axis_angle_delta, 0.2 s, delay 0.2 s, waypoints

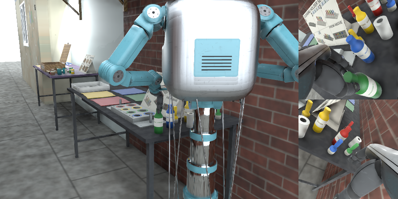R 250 -241 178, 0 0 -100, 98 18 0, 96, tips 15 -12 123, 21 106 124, 4 106 125. L 248 195 133, 0 0 -100, -98 21 0, 24, tips 15 -26 125, 21 -64 126, 4 -66 125. Base. Camera -1239 293 532, 97 -3 -22, -3 -100 0

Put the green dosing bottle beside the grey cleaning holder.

right position: 0.0 0.0 0.0; rotation: -0.05 0.01 -1.00 0.5
left position: 0.0 0.0 -0.1; rotation: 0.11 -0.01 0.99 0.7; gripper: 0.7; thumb: 0.0 -0.9 -0.2; index: 0.0 0.8 -0.2; middle: 0.0 0.3 0.0
base: 0.0 0.1 0.0
